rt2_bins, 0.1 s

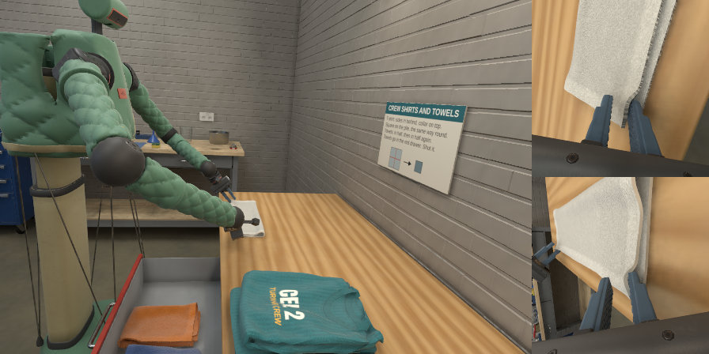R 636 -206 833, 14 81 -57, 24 -59 -77, 20. L 635 214 828, 63 -14 -76, -77 0 -64, 20. Base. Camera 542 -1461 1387, 16 96 -24, 99 -14 7

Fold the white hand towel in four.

0 127 125 129 128 128 128 208 125 127 130 128 128 128 209 128 128 128
